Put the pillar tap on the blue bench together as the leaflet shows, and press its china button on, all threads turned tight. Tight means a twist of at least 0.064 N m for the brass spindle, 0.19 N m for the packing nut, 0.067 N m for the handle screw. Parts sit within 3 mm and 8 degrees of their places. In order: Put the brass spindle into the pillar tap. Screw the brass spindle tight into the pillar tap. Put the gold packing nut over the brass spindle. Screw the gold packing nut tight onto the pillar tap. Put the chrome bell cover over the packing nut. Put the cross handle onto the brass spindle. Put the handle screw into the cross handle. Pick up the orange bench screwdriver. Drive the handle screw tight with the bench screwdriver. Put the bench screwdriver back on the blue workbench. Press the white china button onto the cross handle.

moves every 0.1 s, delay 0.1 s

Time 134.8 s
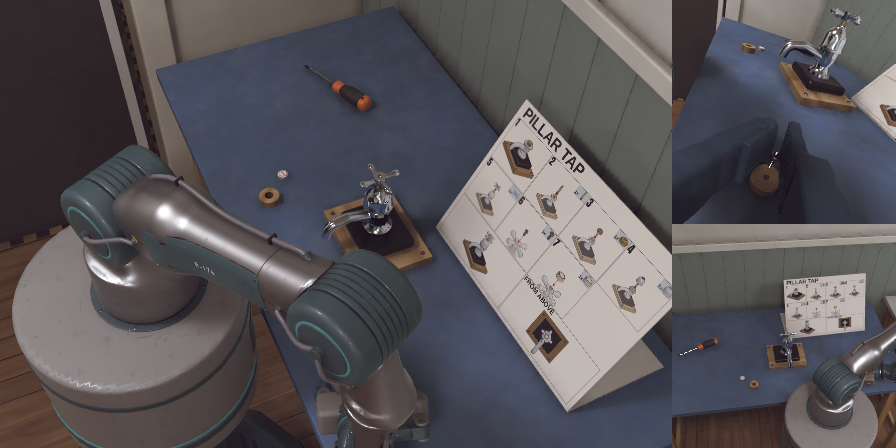C550 R503782423495528596600495506008e501669366

R505461532499494501500
R506461540499493501500
R506464545500492500500
R506467548500491500500
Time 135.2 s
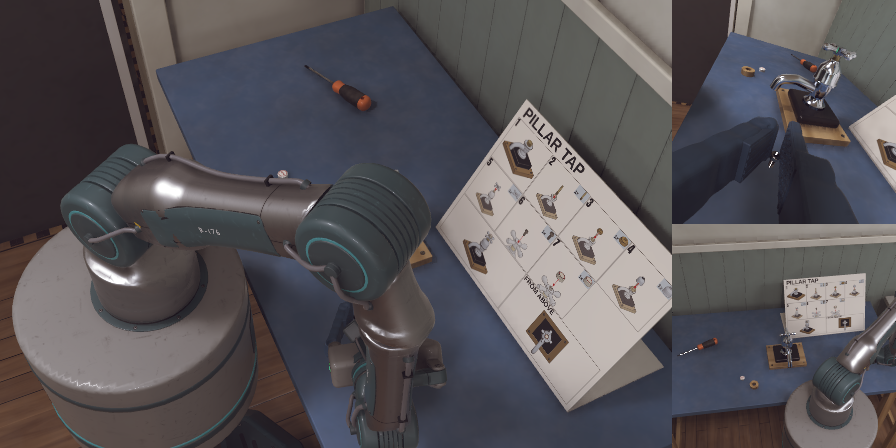C550 R506766436486531594599497515008e504652382

R506470549501491501500
R507473551501491501500
R507475552501491500500
R507477553501492500500
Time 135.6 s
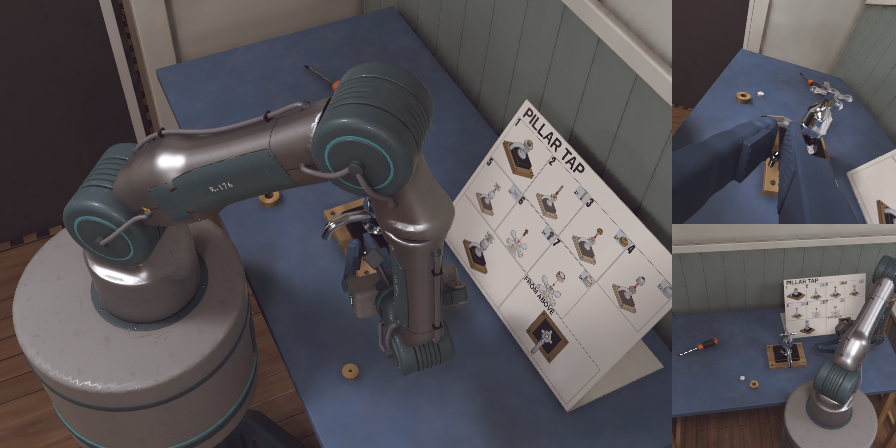C550 R509753458473531591596498529008e507641405

R508479553502492501500
R508481551502493501500
R507485546502494500500
R506490539502496500500
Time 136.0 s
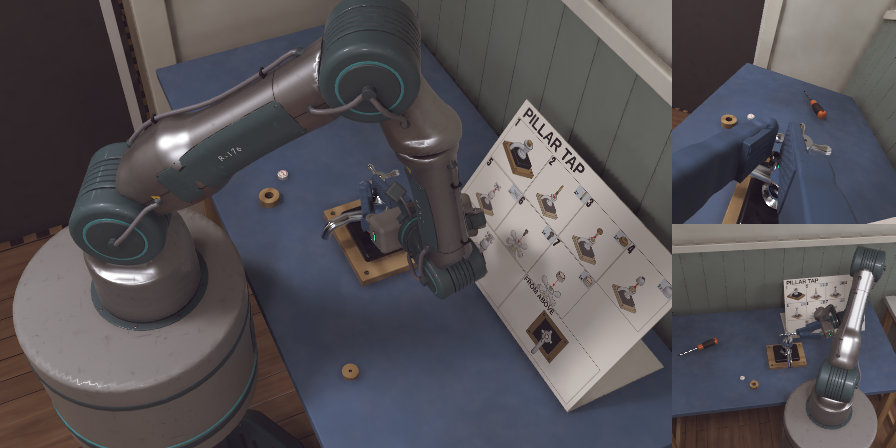C550 R513744481461530587591499541008e506636425

R505498527501498500500
R503505516501499500500
R501507506
R500506501
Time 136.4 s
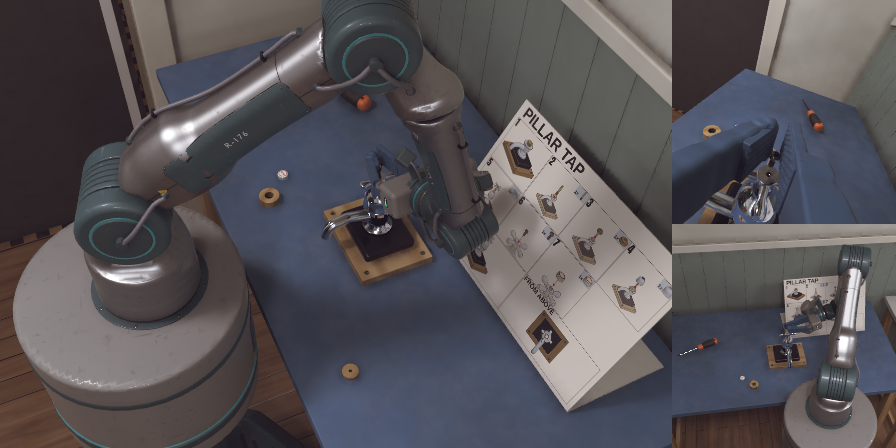C550 R516743493456529585589498546008e507637435

hold
R499500500
hold
hold
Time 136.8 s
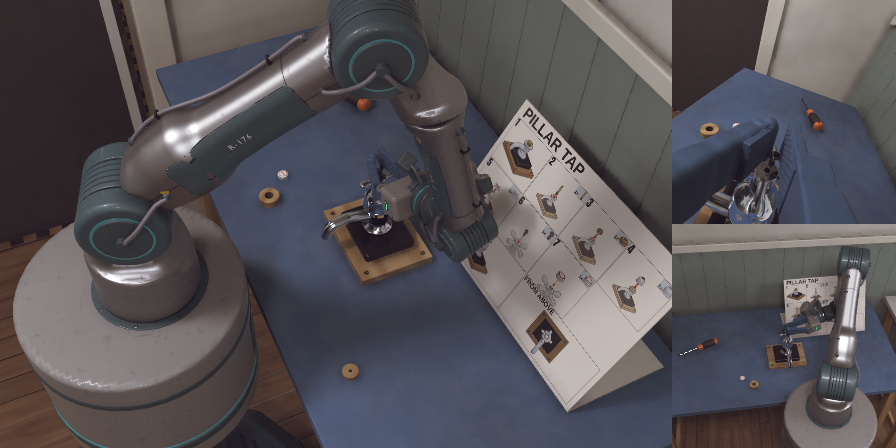C550 R516744493456528585589498546008e508639435

hold
R498500499
R497500499
hold
R498500500
R499501500
